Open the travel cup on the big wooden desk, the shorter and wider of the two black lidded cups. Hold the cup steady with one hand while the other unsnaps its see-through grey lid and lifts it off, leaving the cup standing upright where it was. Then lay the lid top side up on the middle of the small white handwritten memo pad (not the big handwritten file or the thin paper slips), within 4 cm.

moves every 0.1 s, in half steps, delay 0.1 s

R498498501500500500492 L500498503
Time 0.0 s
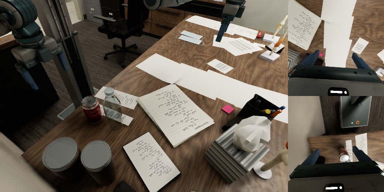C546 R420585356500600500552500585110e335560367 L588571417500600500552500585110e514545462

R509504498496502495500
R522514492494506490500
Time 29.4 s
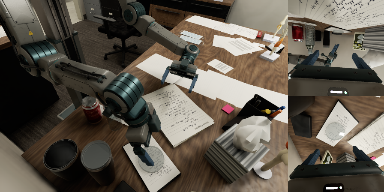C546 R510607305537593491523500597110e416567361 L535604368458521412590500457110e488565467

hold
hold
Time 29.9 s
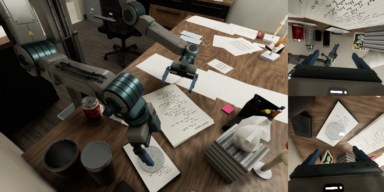C546 R510607305537593491523500597110e416567361 L535604368458521412590500457110e488565467

done
